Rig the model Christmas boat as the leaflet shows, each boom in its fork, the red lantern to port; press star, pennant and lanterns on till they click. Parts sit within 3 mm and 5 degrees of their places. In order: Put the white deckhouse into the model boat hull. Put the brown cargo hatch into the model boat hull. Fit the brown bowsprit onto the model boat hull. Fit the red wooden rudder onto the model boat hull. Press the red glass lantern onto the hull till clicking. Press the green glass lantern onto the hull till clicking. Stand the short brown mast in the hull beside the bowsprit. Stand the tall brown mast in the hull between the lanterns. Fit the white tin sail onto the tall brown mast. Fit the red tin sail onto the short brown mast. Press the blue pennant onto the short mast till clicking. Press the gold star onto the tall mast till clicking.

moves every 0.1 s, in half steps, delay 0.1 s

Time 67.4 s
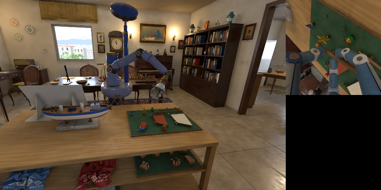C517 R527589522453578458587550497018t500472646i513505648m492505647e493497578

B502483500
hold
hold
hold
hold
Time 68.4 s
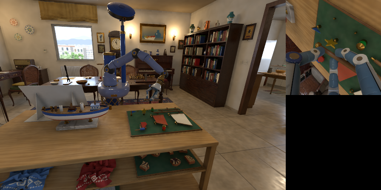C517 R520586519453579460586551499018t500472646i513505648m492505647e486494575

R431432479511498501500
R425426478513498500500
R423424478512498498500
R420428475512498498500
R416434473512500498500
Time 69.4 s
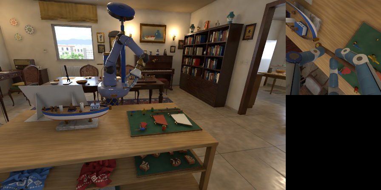C517 R474558503455586477587548509018t500472646i513505648m492505647e452465571

R397498466513508503500
R397498468511508501500
R397498468508510501500
R397500466507510499500
R397500466507508499500
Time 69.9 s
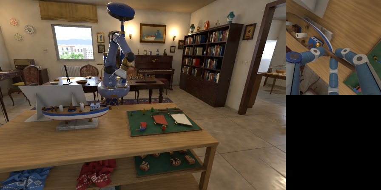C517 R446557493453588490588547507018t500472646i513505648m492505647e443464565

R397498468507508499500
R397498468506510498500
R398500467503510497500
R397500466503508497500
R397498468503506497500e478516464
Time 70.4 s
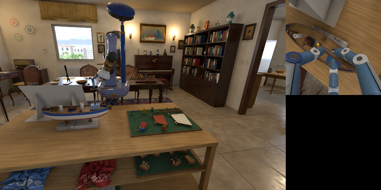C517 R419557483455589499589545502018t500472646i513505648m492505647e434465558

R397500468500506497500
R397500468
R397498468499504498500
R397498468
R398500467497502500500
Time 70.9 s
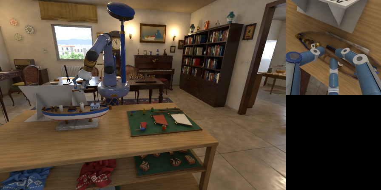C517 R391557474457590502590543499018t500472646i513505648m492505647e426470549

R398500467496500501500
R397498468
R398500470495498504500
R398500470495496504500
R399502469495494504500
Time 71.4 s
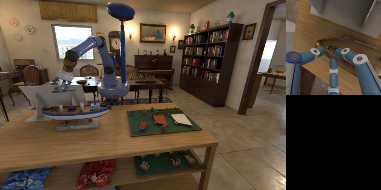C517 R363557464456590499590544499018t500472646i513505648m492505647e414477540

R398508467494494505500
R401518467495494507500
R402528469498492507500
R408542469501488507500
R412552471501488507500
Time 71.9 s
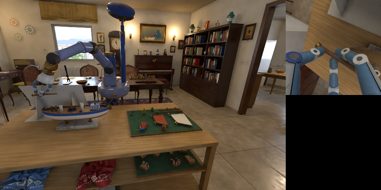C517 R336563455452588496588548504018t500472646i513505648m492505647e399491531

R416558473501488507500
R422562474501486507500
R433560478498486507500
R446554482498488507500
R476538489498492507500
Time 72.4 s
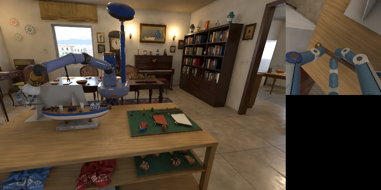C517 R316579448449585492584552514018t500472646i513505648m492505647e386511525

R502526496497494505500
R511510501
R507502502
hold
hold
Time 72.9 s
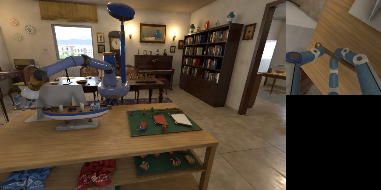C517 R316582447447584489582554516018t500472646i513505648m492505647e387511525

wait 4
R502498506
hold
hold
hold
R503500500500510497500
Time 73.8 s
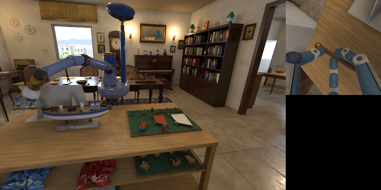C517 R316582447447584489582554516018t500472646i513505648m492505647e387511525

R506498501501520494500
R506500501501522494500
R504500502501518494500
R505500503500510497500
R504502507
